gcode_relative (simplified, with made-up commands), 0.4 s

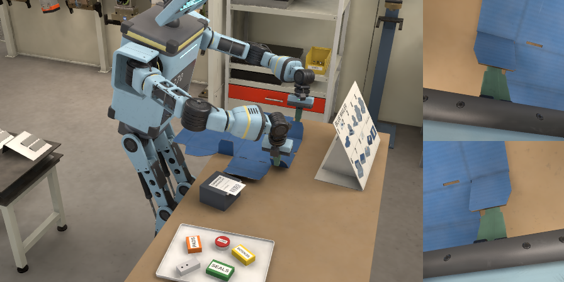R 588 -179 57, -1 26 -96, 100 0 -1, 0. L 585 179 58, 1 -26 -96, -100 -2 0, 0. Base. Camera 961 -1820 1148, -32 80 -51, 93 37 0

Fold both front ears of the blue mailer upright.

T1 G91 G1 X0.7 Y38.5 Z10.5 A3.4 B0.0 C0.0 S0.4
T2 G91 G1 X0.5 Y-37.9 Z11.2 A-3.0 B-0.3 C-0.1 S0.0
